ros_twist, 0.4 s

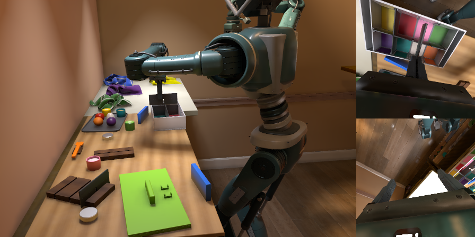R 296 -293 1160, 0 0 -100, 0 100 0, 110. L 461 92 975, 0 1 -100, -72 69 1, 3. Base. Camera -430 1154 1332, 57 -76 -32, -81 -59 -2

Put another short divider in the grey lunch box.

right_twist: {linear: {x: 0.000, y: 0.000, z: 0.000}, angular: {x: 0.00, y: 0.00, z: 0.00}}
right_gripper: {position: 0.110}
left_twist: {linear: {x: 0.009, y: -0.042, z: -0.035}, angular: {x: -0.01, y: -0.01, z: -0.07}}
left_gripper: {position: 0.000}
cmd_vel: {linear: {x: 0.000, y: 0.000}, angular: {z: 0.000}}
